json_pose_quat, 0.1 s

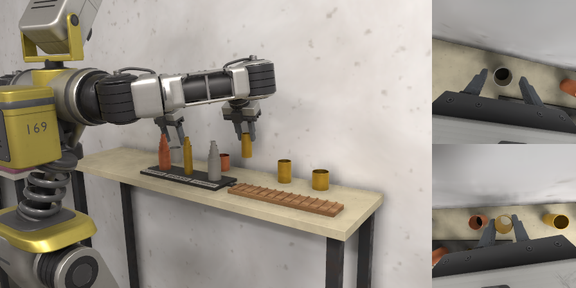R 571 -186 126, 37 6 -93, 15 -99 0, 34. L 566 131 82, 29 -1 -96, -2 -100 0, 69. Base. Camera -481 -879 393, 77 60 -22, 61 -79 -4
{"right": {"position": [0.571, -0.186, 0.126], "rotation": [0.017, -0.979, -0.075, -0.189], "gripper": 0.034}, "left": {"position": [0.566, 0.131, 0.082], "rotation": [0.003, 0.989, -0.010, 0.148], "gripper": 0.069}, "base": [0.000, 0.000, 0.000]}

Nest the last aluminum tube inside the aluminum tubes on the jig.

{"right": {"position": [0.558, -0.169, 0.143], "rotation": [0.018, -0.979, -0.075, -0.189], "gripper": 0.024}, "left": {"position": [0.566, 0.132, 0.082]}}
